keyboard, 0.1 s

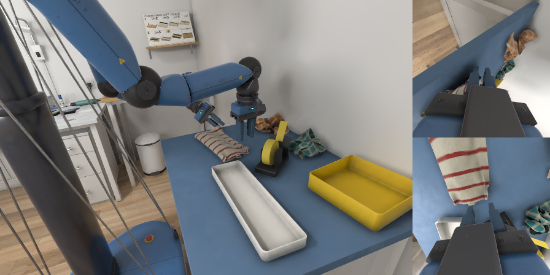R 107 316 670, -5 99 9, 89 0 45, 34. L 31 369 910, 71 62 -33, 66 -75 1, 14. Base. Camera 397, -4 42 91, 100 10 0

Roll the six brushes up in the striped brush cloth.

R> a1 s1 L> d2 w6
